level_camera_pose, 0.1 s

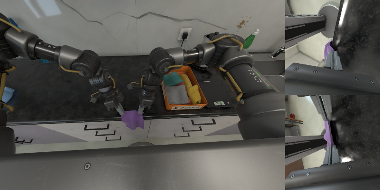R -13 486 218, -27 89 -38, -10 36 93, 2. L -113 486 213, 31 89 -35, 1 36 93, 3. Base. Head -3 56. Camera 521, 0 83 56, 100 0 0
R497621305473589462490536593002 L472622303531589465501536593003 B500500500 E500500

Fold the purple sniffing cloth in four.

R496621309473590465490533594000 L471622308530590468500533594001
